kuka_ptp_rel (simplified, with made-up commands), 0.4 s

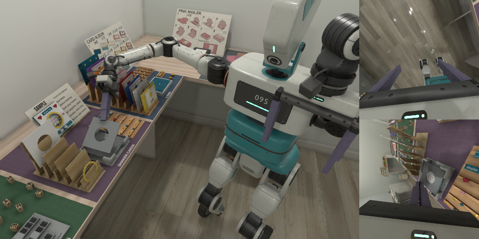R joints 83 100 -88 86 -36 58 28, 467 -497 975, 63 55 -56, -53 -23 -82, 3. L joints 156 27 -125 80 -36 104 -139, 399 187 1218, 0 0 -100, 0 -100 0, 128. Torso joints 310. Base. Camera 874 231 1603, -61 -49 -62, -65 75 4

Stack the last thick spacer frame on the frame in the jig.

R: PTP_REL {A1 -1.26, A2 -0.91, A3 -2.09, A4 -0.51, A5 2.01, A6 -2.25, A7 -2.96}
R: GRIP(0.0)
